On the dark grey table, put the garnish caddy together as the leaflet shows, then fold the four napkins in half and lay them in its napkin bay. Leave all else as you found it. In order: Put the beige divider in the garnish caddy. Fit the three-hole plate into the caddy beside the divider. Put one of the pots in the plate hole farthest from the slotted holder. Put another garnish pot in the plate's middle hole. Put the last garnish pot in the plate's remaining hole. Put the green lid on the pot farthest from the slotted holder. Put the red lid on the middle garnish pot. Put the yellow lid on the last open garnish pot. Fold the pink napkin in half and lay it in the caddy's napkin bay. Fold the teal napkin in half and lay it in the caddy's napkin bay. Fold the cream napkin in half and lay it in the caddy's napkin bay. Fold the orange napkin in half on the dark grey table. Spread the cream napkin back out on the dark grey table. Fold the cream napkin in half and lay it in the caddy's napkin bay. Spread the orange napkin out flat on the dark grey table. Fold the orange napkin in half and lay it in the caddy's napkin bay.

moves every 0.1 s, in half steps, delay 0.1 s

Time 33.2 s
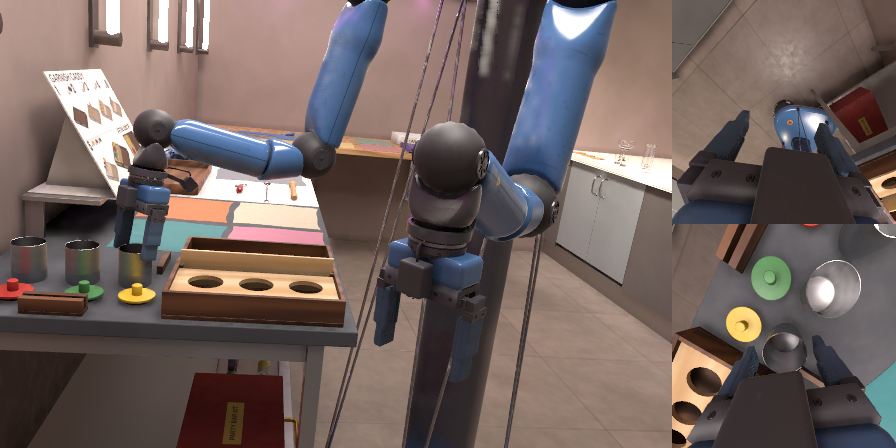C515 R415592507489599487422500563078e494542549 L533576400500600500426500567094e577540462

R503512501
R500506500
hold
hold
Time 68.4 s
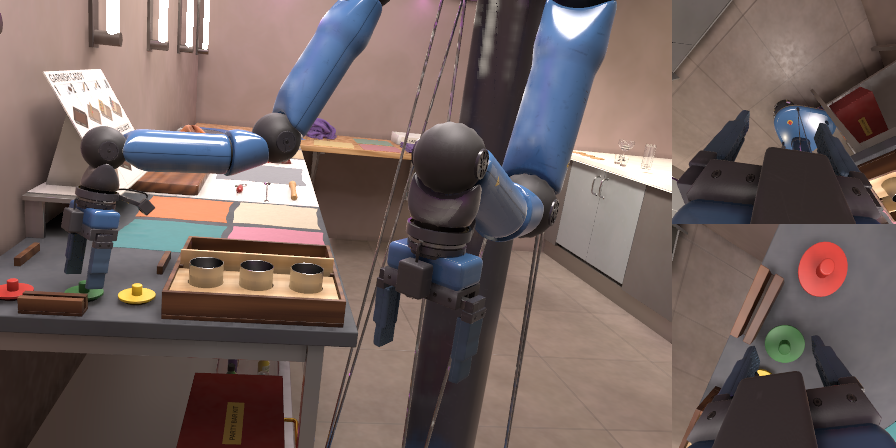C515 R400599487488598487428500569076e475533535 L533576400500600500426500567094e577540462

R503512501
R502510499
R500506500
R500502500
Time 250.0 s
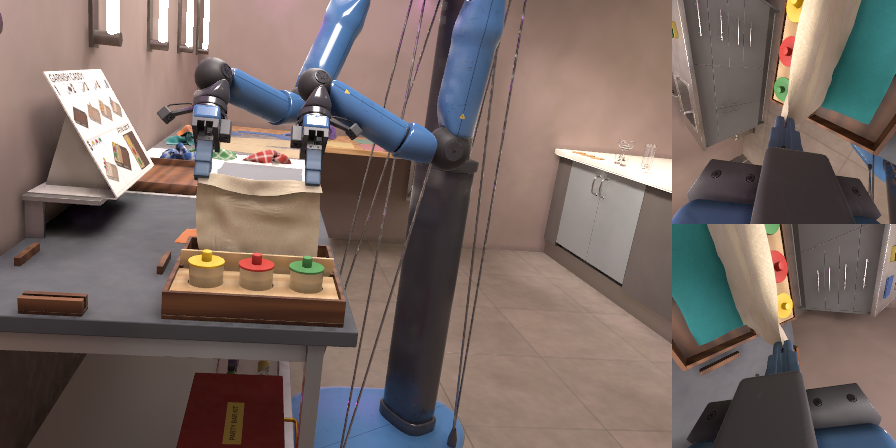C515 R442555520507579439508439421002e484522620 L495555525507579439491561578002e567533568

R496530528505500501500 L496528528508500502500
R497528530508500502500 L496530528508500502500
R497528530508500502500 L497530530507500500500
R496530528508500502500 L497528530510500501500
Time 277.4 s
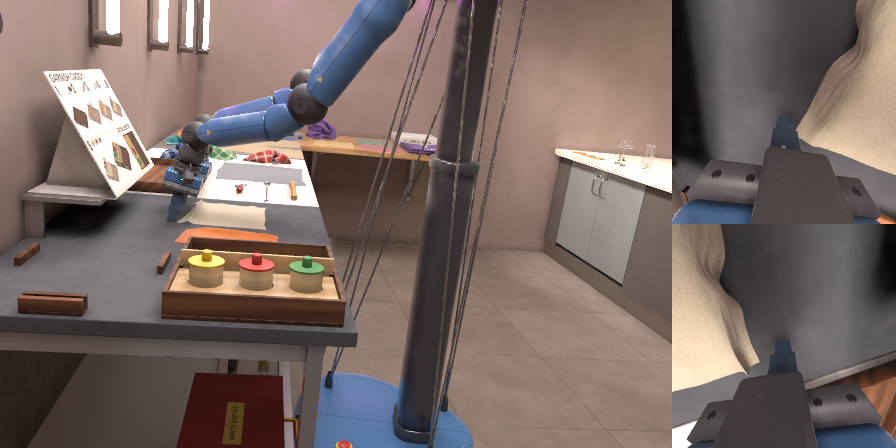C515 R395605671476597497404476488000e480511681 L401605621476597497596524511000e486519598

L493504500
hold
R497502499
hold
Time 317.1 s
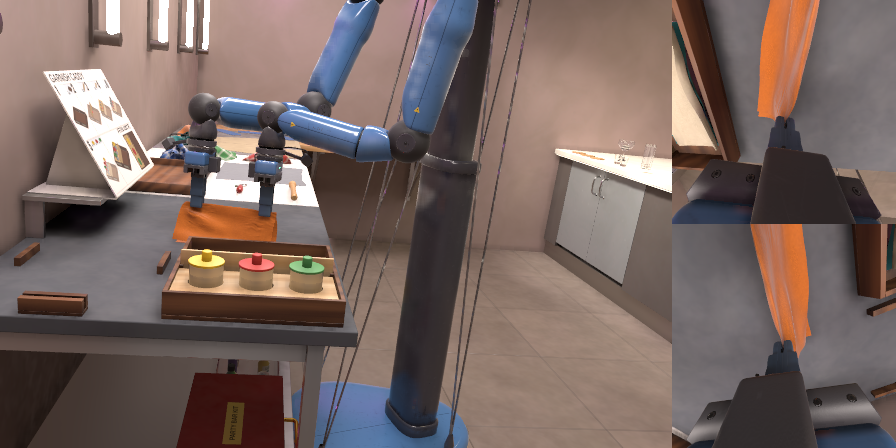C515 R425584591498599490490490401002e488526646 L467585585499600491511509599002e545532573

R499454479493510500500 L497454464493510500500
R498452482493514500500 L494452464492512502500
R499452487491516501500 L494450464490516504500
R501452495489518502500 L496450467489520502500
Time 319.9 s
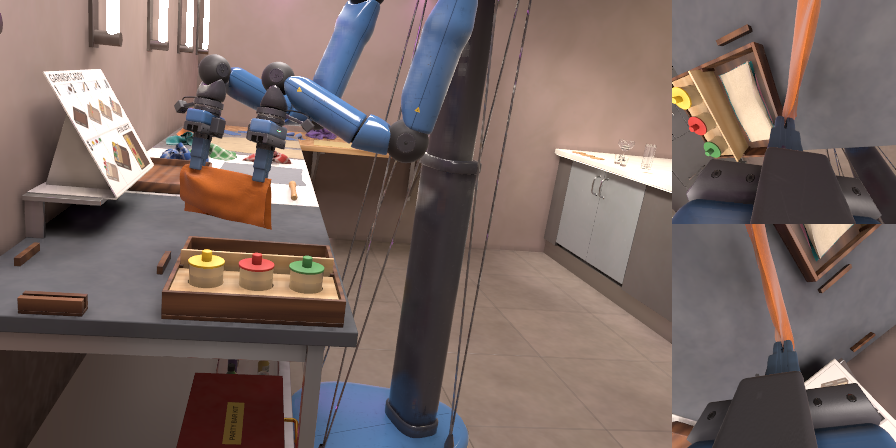C515 R425563587491597477465476410002e491527648 L464564571491597477536524590002e544532572

B500499495
B500498483
B500497468
L499498503 B500495454
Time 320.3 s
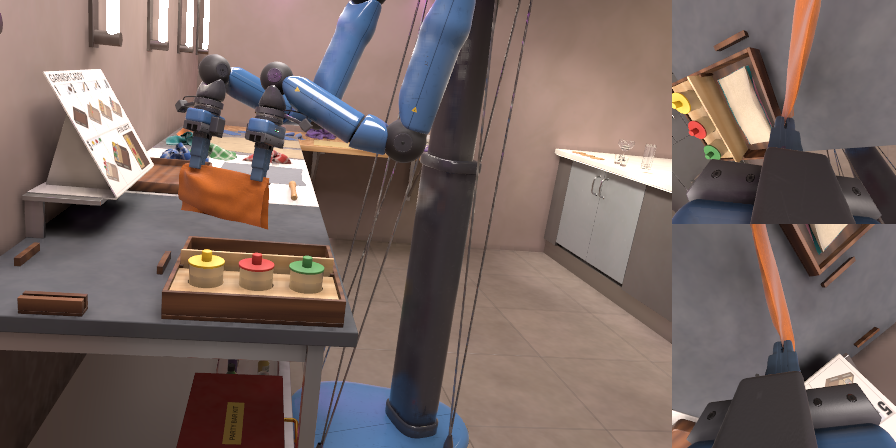C515 R423563594489597478460476412002e492527652 L461564576490597478540524588002e541532574

B500494443
B499493436
B499493432
B499493431
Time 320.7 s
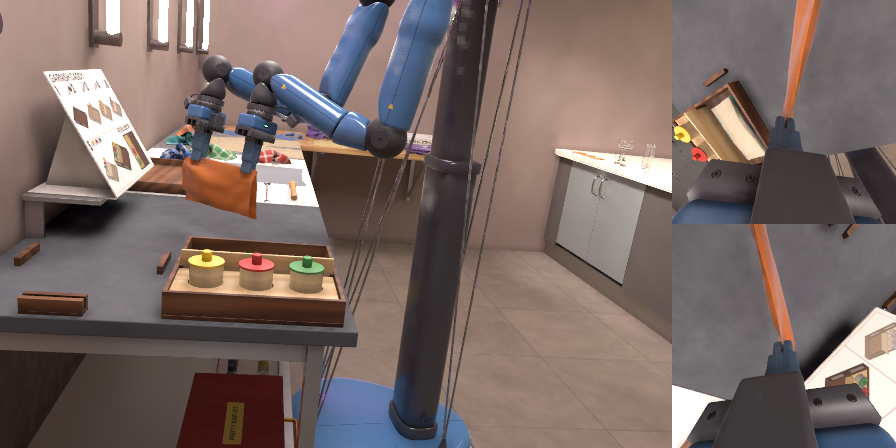C515 R418563624486597480444476421002e497527667 L452564599486597480557524579002e530532580

B500494434
B500494442
B500495452
B499496464
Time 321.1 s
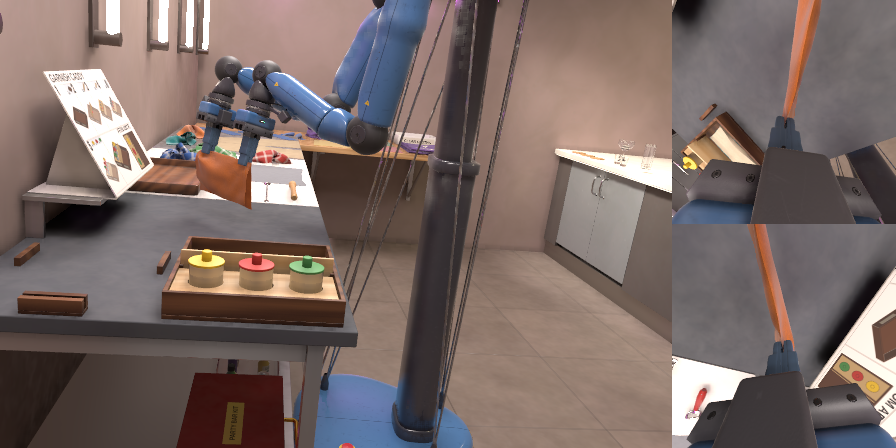C515 R419563652482597483430475433002e504527680 L448563620483597483570524567002e521532589

B500498479
hold
hold
hold
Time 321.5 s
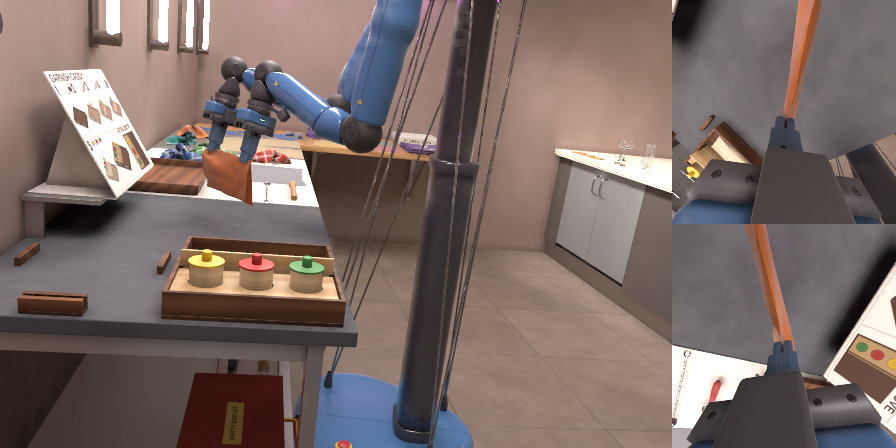C515 R420563657482597484428475435002e506527682 L447563625482597484572524565002e519532590

hold
hold
hold
hold
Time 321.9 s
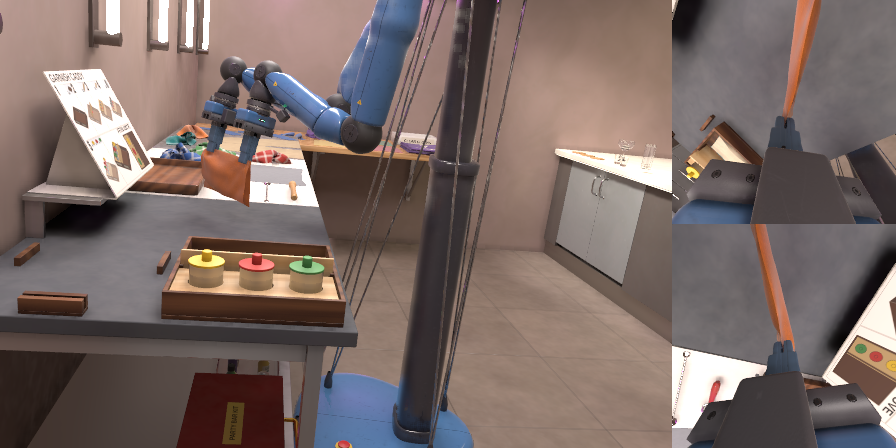C515 R420563657482597484428476435002e506527682 L447564625482597484572524565002e519532590

hold
R499502503500506500500 L495502499500506500500
R500506507500512500500 L489504497500512500500
R500510512500518500500 L480508498500518500500
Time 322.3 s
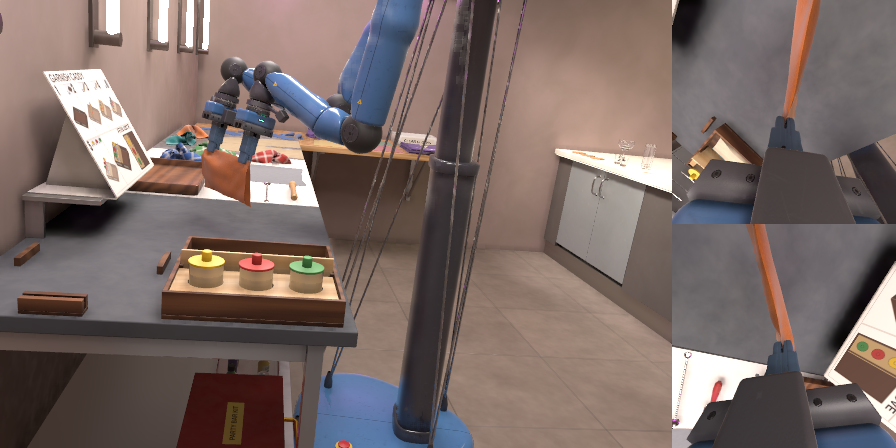C515 R420564658481597485425476438002e506528682 L446564624481597484575524561002e519532590

R500512519500522500500 L474512500500522500500
R500514523500526500500 L469514500500526500500
R500516523500530500500 L465514500500530500500
R501518521500530500500 L461516501501530502500
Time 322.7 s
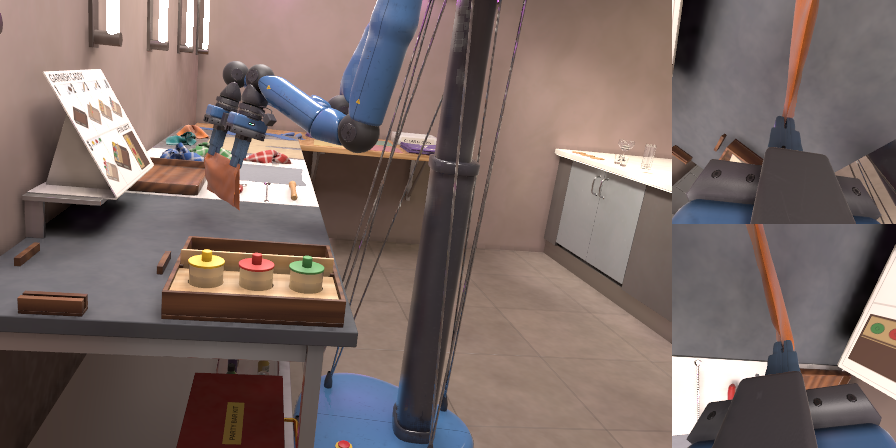C515 R419567662478597488414476455002e509528683 L439567624479597488586524545002e517532591

R503518520500530500500 L462518502501530502500
R503518520501530502500 L462518502500530500500
R505520520501530502500 L464520506500530500500
R509528518500526500500 L470528509500526500500
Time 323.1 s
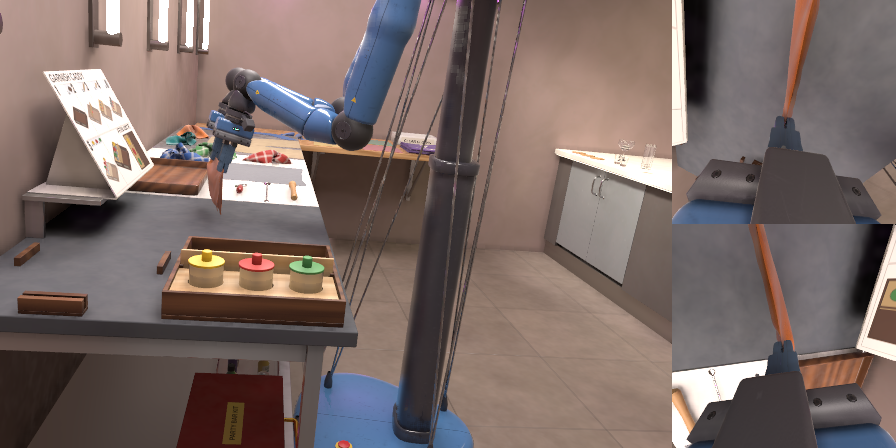C515 R420572667476597494406475476002e512529684 L431572625477597494594524524002e513531592

R511536519500522500500 L480534513500522500500
R516538518500518500500 L494534513501516502500
R520536514500510500500 L506534510501510502500
R524530509500504500500 L518532506500506500500
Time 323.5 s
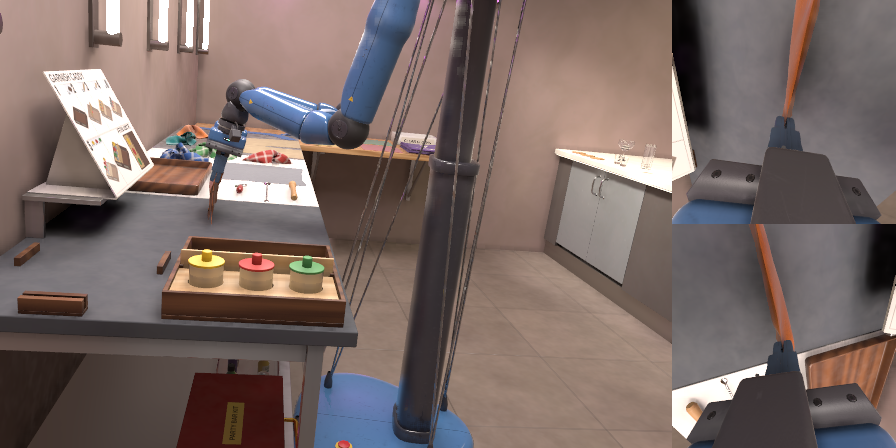C515 R423580670476597497404475488002e516531685 L428580628476597497596524512002e513531592

R526528505 L524528504
R528526504 L528528504
R530526503 L530528503
R530528503 L528526504
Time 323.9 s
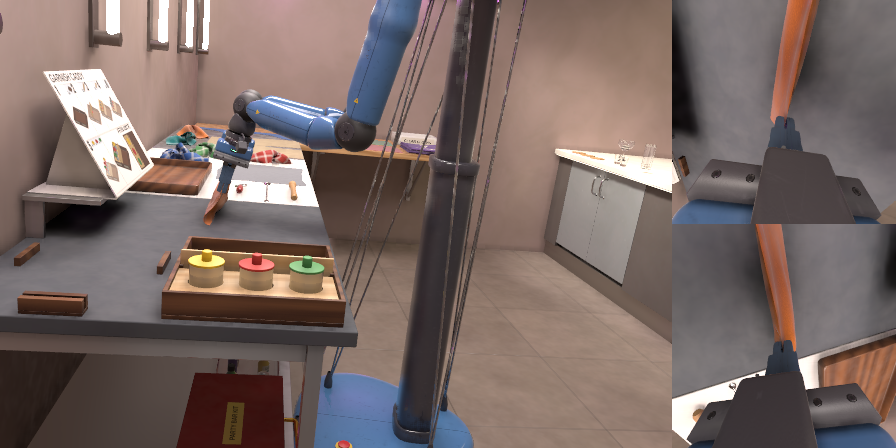C515 R430586671476597497404475489002e523532686 L434586629476597497596524511002e517532590

R528528504 L530526503
R528528504501502497500 L529528501
R528526504 L528528504501500497500
R530528503501500497500 L528526504
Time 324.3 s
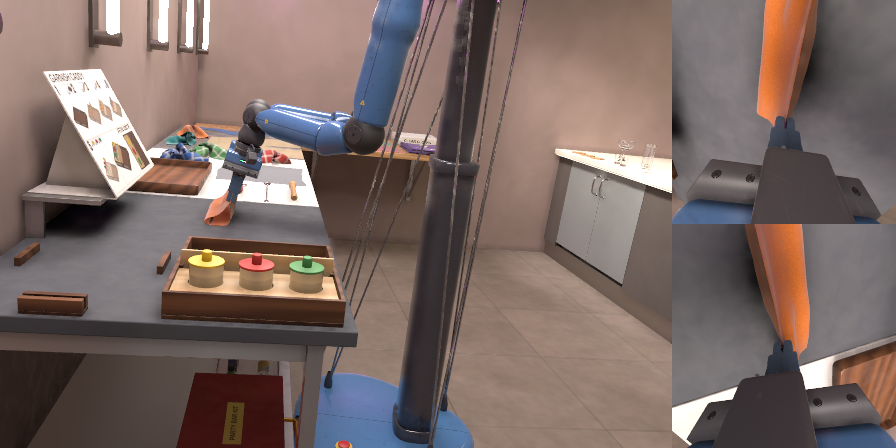C515 R436592672477597498403477489002e528533687 L441592630477597497597523511002e521533588

R528526504 L530526503
R528526504 L530528503501500497500
R528526504501500497500 L528526504
R530526503 L530524503
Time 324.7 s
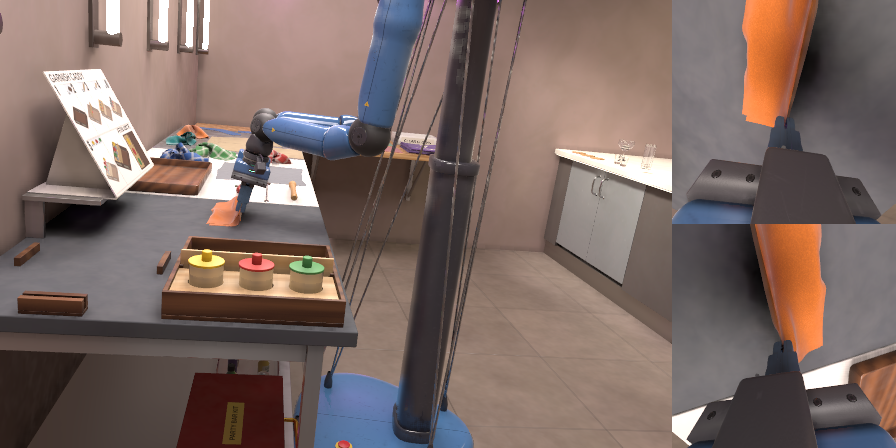C515 R442599673478598498403478489002e533533688 L447598630479598498597522511002e525533586

R530524503 L532524502
R528518504 L528520504
R525512503 L524514502
R520508502 L518508503501500497500
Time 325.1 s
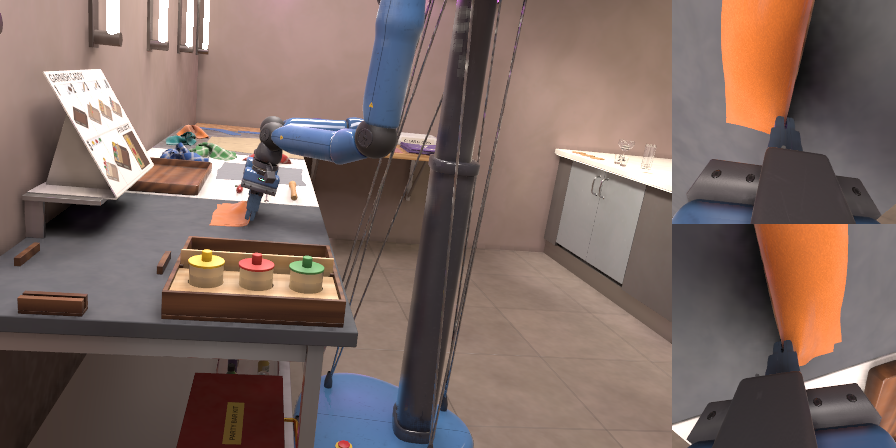C515 R448603673479598498403479489002e539534689 L453603631479598497597522511002e528533584

R513506502 L513504502
R508504502 L510504501
R507504500 L507504500
hold
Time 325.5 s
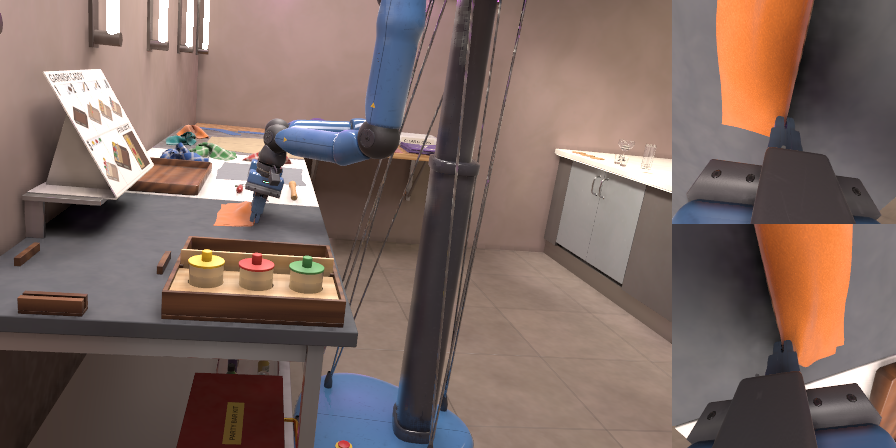C515 R451604674479598498403478489002e541534689 L456604631480598498597520511002e529534583

hold
hold
R501500502500500496500
R501500502500500493500
R500502500503500489500
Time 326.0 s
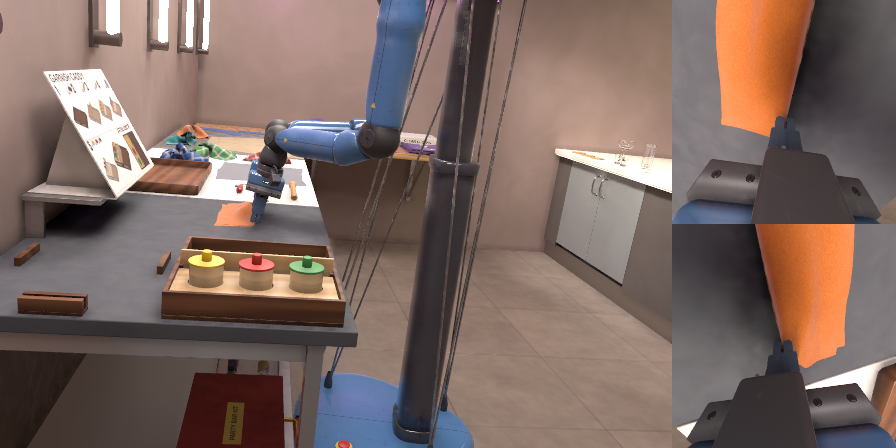C515 R451604674481598498403481489002e540534689 L456604631480598498597520511002e529534583

R499502498502500485500
R497500499501500483500
R498500501502500485500
R501502502502500487500
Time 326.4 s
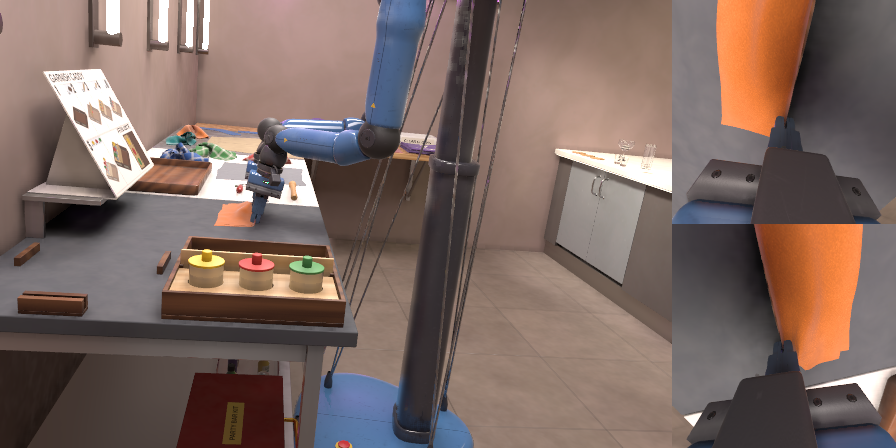C515 R451605674492600499401492489002e533533688 L456604631480598498597520511002e529534583

R500500500501500490500
R502500499500500493500
R500500500501500495500
hold
